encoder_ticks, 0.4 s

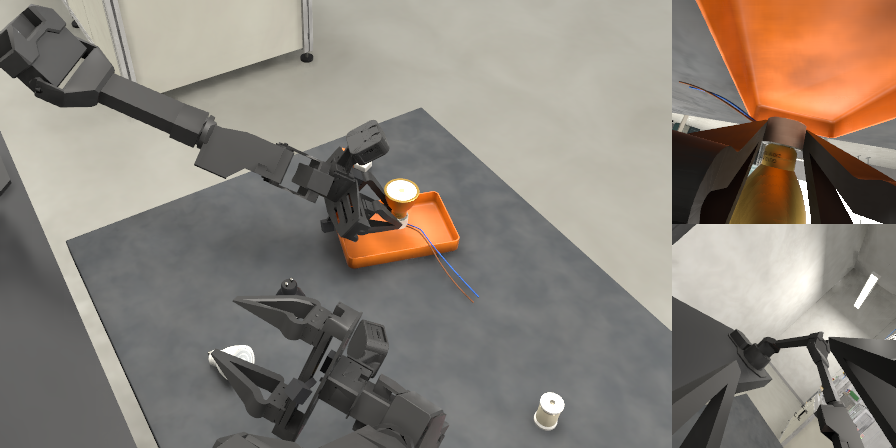R joints 25 26 112 93 106 -21, 301 -143 225, -53 82 23, 48 6 88, 66. L joints 42 53 60 -46 23 57, 624 45 57, 75 -29 -60, 36 93 0, 27. Camera 169 -558 808, 36 60 -72, 86 -51 0
2330,2346,3327,3105,3249,1804,66,2522,2646,2732,1520,2306,2695,27

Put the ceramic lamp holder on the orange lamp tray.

2330,2346,3327,3105,3249,1804,66,2513,2642,2781,1415,2263,2799,17
